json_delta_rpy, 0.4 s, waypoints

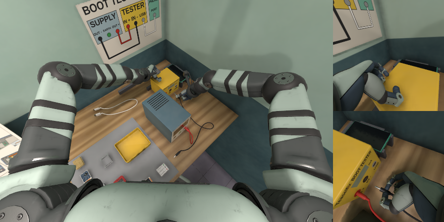R 572 -48 840, -3 80 -60, 49 -51 -71, 1, tips 15 28 91, 18 45 92, 6 38 53, -8 37 47. L 681 56 898, 20 -58 -79, -97 -22 -8, 23, tips 19 -12 90, 14 -58 91, 5 -37 62, -9 -34 55. Base. Head 1 60. Camera 121 2 1470, 50 1 -87, 2 -100 0

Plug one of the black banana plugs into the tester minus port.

{"right": {"position": {"x": 2.1, "y": 1.1, "z": -1.8}, "rotation": {"roll": 0.0, "pitch": 0.0, "yaw": -0.3}, "grip": 0.00, "thumb": {"thumb_x": 2.0, "thumb_y": 5.0, "thumb_z": -2.0}, "index": {"index_x": -1.2, "index_y": -4.1, "index_z": -3.1}, "middle": {"middle_x": 0.0, "middle_y": 0.0, "middle_z": 1.0}, "ring": {"ring_x": 0.0, "ring_y": 0.0, "ring_z": -0.1}}, "left": {"position": {"x": -1.2, "y": -0.3, "z": -6.4}, "rotation": {"roll": 0.4, "pitch": 0.0, "yaw": 0.0}, "grip": 0.30, "thumb": {"thumb_x": -4.0, "thumb_y": 1.0, "thumb_z": 0.0}, "index": {"index_x": 0.0, "index_y": -0.1, "index_z": 0.0}, "middle": {"middle_x": 0.0, "middle_y": -0.1, "middle_z": -0.1}, "ring": {"ring_x": 0.0, "ring_y": 0.0, "ring_z": 0.1}}, "head": {"pan": 0.0, "tilt": -0.1}}
